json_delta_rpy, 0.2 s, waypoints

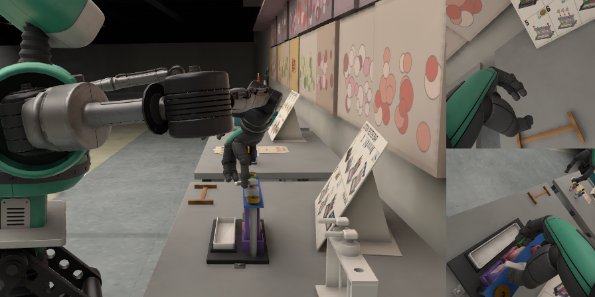R 453 -38 1028, 0 0 -100, -7 100 0, 50, tips 13 13 124, 24 78 125, 6 78 125, -10 41 65, -21 39 60. L 522 406 1065, 0 0 -100, -98 21 0, 34, tips 15 -22 124, 23 -71 125, 6 -71 125, -10 -41 66, -22 -40 59. Base. Camera 83 -1092 1297, 30 94 -17, 95 -31 -1

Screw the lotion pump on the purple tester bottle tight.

{"right": {"position": {"x": 8.7, "y": -7.6, "z": -0.8}, "rotation": {"roll": -0.1, "pitch": 0.3, "yaw": 0.8}, "grip": 0.51, "thumb": {"thumb_x": 2.5, "thumb_y": 0.6, "thumb_z": 0.0}, "index": {"index_x": 0.0, "index_y": 0.1, "index_z": 0.0}, "ring": {"ring_x": 0.0, "ring_y": 0.0, "ring_z": -0.5}, "little": {"little_x": 0.3, "little_y": 0.0, "little_z": 0.0}}, "left": {"position": {"x": 0.0, "y": 0.2, "z": -0.2}, "thumb": {"thumb_x": -0.4, "thumb_y": 0.0, "thumb_z": -0.1}, "index": {"index_x": 0.3, "index_y": 0.6, "index_z": -0.1}, "middle": {"middle_x": 0.0, "middle_y": -0.8, "middle_z": -0.1}, "ring": {"ring_x": 0.0, "ring_y": -0.1, "ring_z": -0.4}, "little": {"little_x": 0.2, "little_y": 0.1, "little_z": -0.7}}, "base": {"forward": -0.1, "left": 0.0, "turn_left": 0.0}}
